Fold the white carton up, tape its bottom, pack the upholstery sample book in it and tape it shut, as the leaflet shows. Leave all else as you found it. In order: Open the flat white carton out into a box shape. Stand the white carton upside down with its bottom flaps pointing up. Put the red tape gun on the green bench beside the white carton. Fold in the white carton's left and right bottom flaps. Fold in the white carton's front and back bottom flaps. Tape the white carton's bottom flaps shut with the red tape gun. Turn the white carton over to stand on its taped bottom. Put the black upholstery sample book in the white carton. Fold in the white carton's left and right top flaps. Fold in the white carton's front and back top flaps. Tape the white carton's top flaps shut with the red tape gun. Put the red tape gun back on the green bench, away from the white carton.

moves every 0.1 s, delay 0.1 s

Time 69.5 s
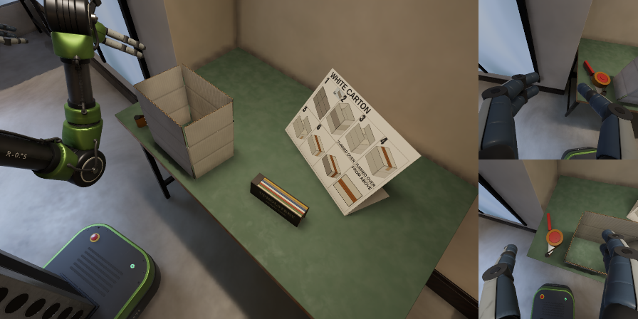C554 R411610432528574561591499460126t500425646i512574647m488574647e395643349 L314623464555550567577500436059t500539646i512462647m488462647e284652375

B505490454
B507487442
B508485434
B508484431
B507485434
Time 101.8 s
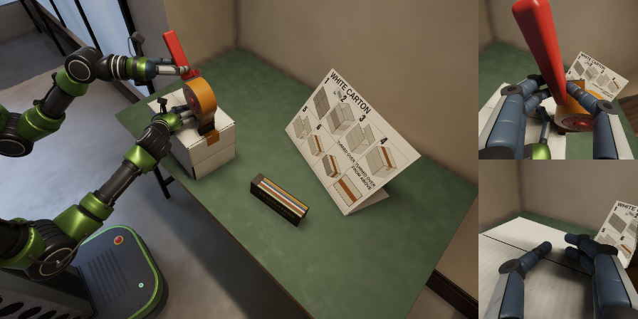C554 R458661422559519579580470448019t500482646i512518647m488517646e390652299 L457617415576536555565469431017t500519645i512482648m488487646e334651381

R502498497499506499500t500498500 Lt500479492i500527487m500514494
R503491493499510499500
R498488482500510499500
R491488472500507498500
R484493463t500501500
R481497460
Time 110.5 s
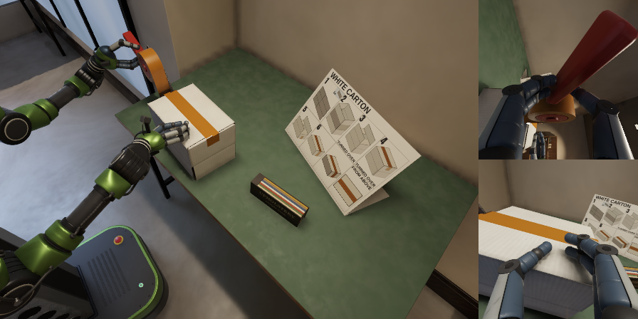C554 R452661401568519571573471438019t500482645i512518647m488517646e377652280 L402648481598493520492400501018t500520646i512489644m488482646e321651390

Rt500495502 L502488497
L502494497
L501504497
L501513497
L502516497t500475489i500512496m500521493
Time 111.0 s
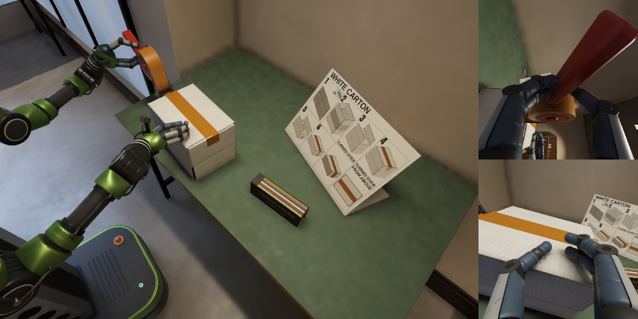C554 R452661401568519571573470438019t500481646i512518647m488517646e377652280 L402648481598492520492400501018t500520646i512489644m488482646e321651390

Rt500495501 L502517498
L502515497499500499500
L505504494503500503500
L507491490508500508500
L509481487512500511500
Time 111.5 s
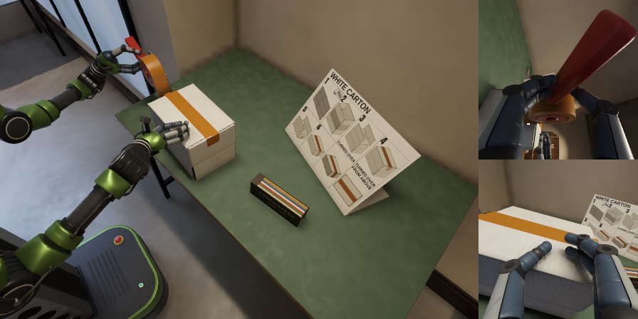C554 R452661401568519571573470439019t500481646i512518647m488517646e377652280 L403652481598496520497400496018t500520646i512489644m488482646e321651391

L510478486513500512500
L510477487514499513500
Rt500495500 L510477488514499513500
L509478488514499512500
L509478488514500512500
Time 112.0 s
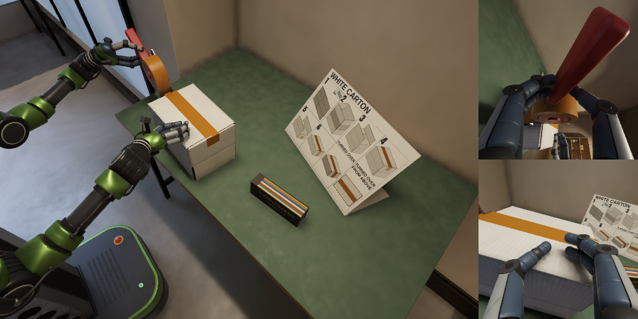C554 R452661401568519571573471438020t500481645i512518647m488517646e377652280 L407644475597512522518405474017t500519646i512488645m488482647e320652387

L509478488514500512500
L509479487513500511500
Rt500496501 L510481485513500510500t500476488i500513495m500522491
L512482483512500510500
L513483483512500509500
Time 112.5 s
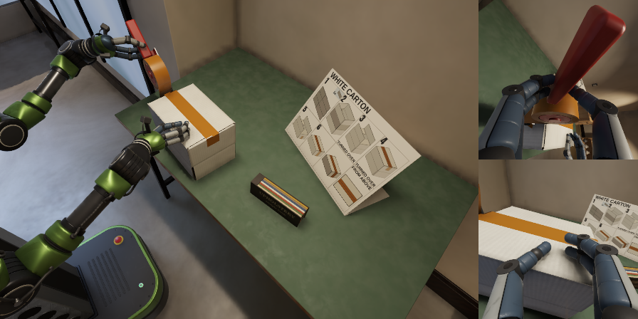C554 R452661401568519571573471438020t500480645i512518647m488517646e377652280 L412636470593524526534417455017t500518645i512487646m488482647e320652385

Rt500496502 L513483483511500509500
L513484483511500509500
L512483484511500509500
L507481496511500509500
L503479510511500509500
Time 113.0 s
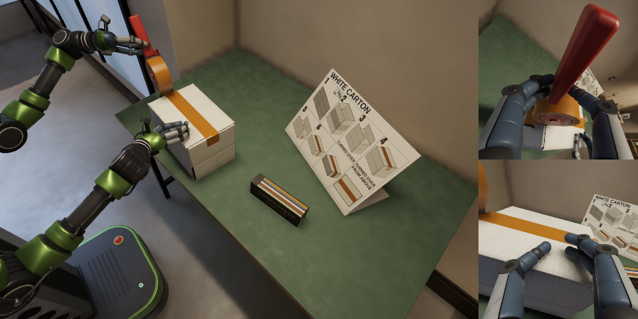C554 R452661401568519571573471438020t500480646i512518647m488517646e377652280 L417629464589533532545433442017t500518645i512487646m488481647e321652385

L501477523511500510500
Rt500497501 L504475530513500511500
L507473533514499512500
L510473532514499512500
L508480522510499509500
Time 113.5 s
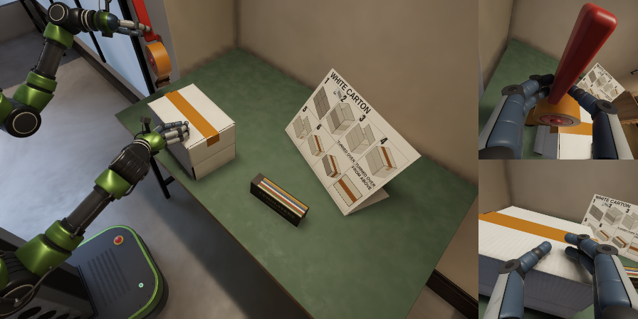C554 R452661401568519571573471438019t500481646i512518647m488517646e377652280 L419619476582541539556455430017t500518645i512486646m488481647e329648401

L504489511
Rt500496500 Lt500478490i500515495m500523490
hold
hold
hold
R499495499 L496507489498496505500
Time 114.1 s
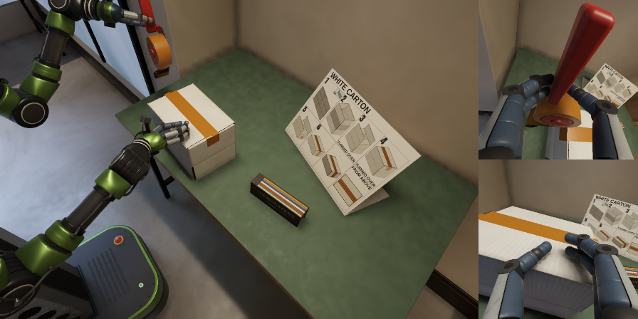C554 R452661401568519571573471438020t500481645i512518647m488517646e377652280 L420617479580542542558460429017t500518645i512486646m488481647e331647404

R499483499 L491516479495491511500
R499471499 L488523470495487516500
R499465499t500501500 L486524466495485516500
R499475498t500503500 L484526464498484516500
L483528464499484515500
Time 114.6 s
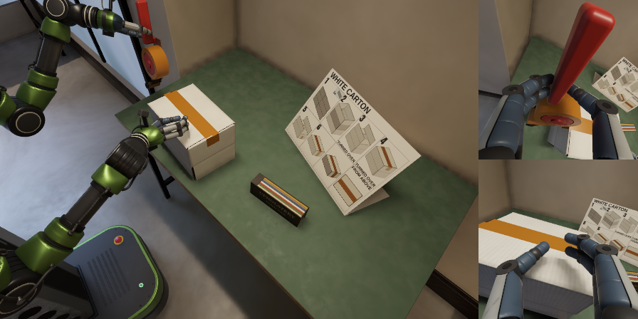C554 R452654401568519571573469439023t500478646i512518647m488517646e377652280 L417624472567556549572467439017t500518645i512486646m488481647e329650396

R500496499 L483531462502484515500
L483533461505483513500
L482536458509483511500
L480537457512485509500
L480537461513487507500
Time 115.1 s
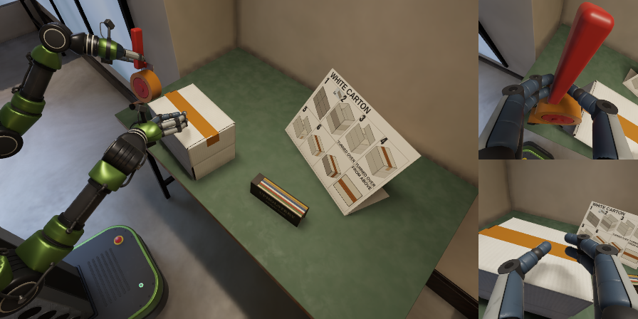C554 R452651401568519571573469439020t500481646i512518647m488517646e378652281 L408641454536565567592489461017t500518645i512486646m488482647e313652374

L484537470511491506500
L493535493501495506500
L503532517490498506500
L510527533482499506500
L512524538480500506500
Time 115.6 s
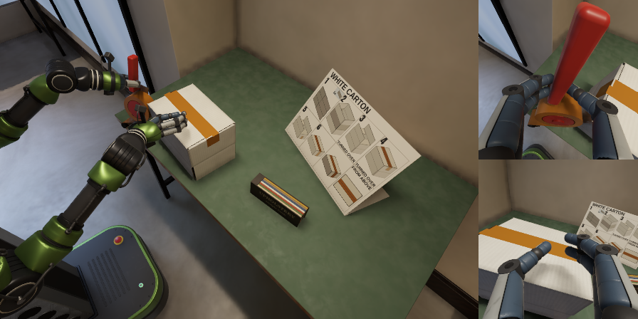C554 R452651400568519571573469439020t500481646i512518647m488517646e378652281 L404657449522565573596500471017t500518645i512486647m488482647e309652372

L511519538479500506500m500524489
L511515538479500506500
L511516541480500506500
L513521544481500506500
L513529545481500506500
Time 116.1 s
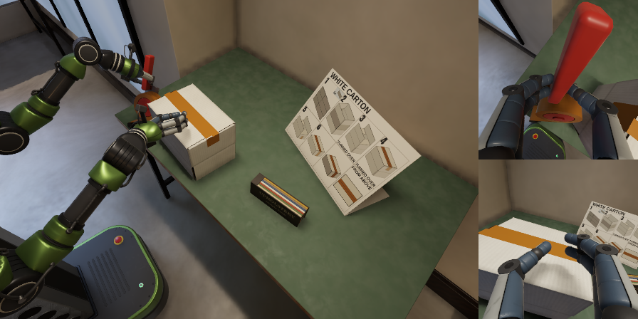C554 R452651401568519571573469439020t500481646i512518647m488517646e378652281 L410667466515586549596500471016t500518645i512486646m488482647e329651390

L513535544481500506500
L512541541482500505500
L510545537482500505500
L509549531483500505500i500513495m500521491
L508551527483500504500
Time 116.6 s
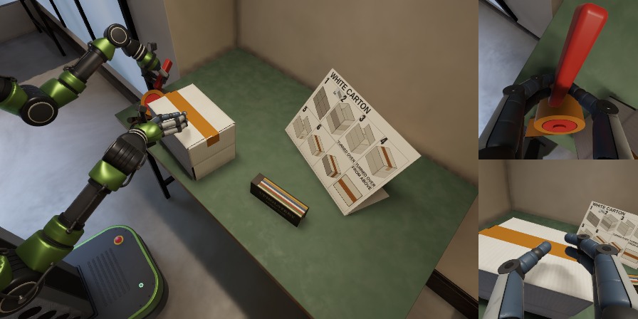C554 R452651401568519571573469439020t500481646i512518647m488517646e378652281 L415684485506597523596500471016t500519646i512487646m488484645e343641412

L506550520484501504500t500476489m500519493
L504547516485500503500
L503537509489500502500
L501522504
hold
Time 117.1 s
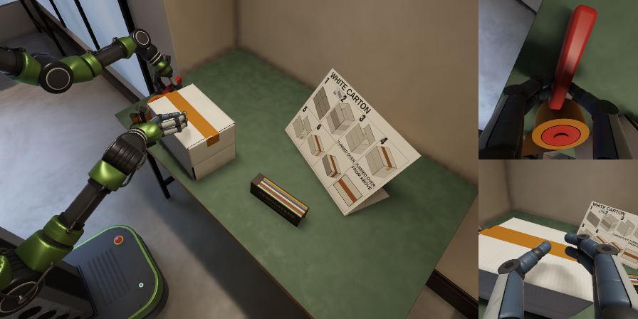C554 R452651401568519571573469439020t500481646i512518647m488517646e378652281 L417704493500600500596500471016t500519645i512487647m488484645e353627429

hold
Li500515494
L500503498500500500500
hold
hold
